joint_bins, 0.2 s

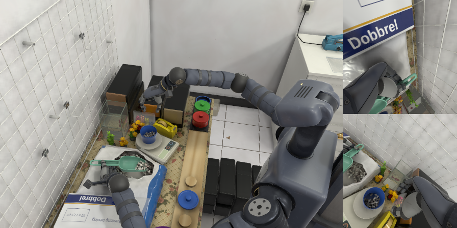R joints 86 31 -72 81 68 -69 27, 676 -113 189, 4 4 -100, 93 37 5, 44, tips 15 17 124, 24 76 125, 6 77 125, -9 40 66, -21 39 60. L joints 58 47 -62 87 -116 40 -13, 712 197 96, 74 -67 -4, -15 -23 96, 0, tips 19 -40 124, 17 -53 125, 4 -51 126, -12 -48 120, -26 -48 109. Torso joints 511. Base. Camera 125 691 1044, 36 -65 -67, -86 -50 3

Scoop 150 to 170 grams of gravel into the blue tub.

128 128 128 128 128 128 128 118 128 128 128 128 128 128 128 128 128 128 128 128 128 128 128 130 129 132 123 145 139 135 0 128 128 128 128 128 128 128 128 128 128 128 128 128 128 128 128 128 128 128
